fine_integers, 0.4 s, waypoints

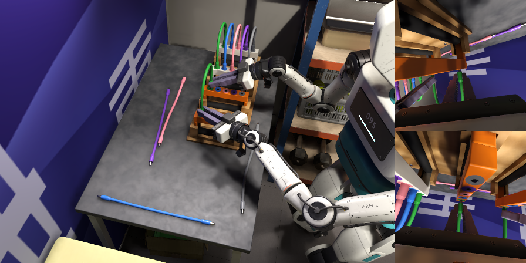R 495 -456 155, 84 -30 -46, 33 94 0, 13. L 558 -316 150, 53 -81 -24, 84 54 1, 13. Base. Camera 720 573 1120, -10 -63 -77, -99 16 0
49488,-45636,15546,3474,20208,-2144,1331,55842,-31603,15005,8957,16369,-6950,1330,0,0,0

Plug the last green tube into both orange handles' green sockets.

49624,-45812,11896,3657,20978,-1935,32,56687,-31188,11860,9028,16958,-6723,42,11,-1,0
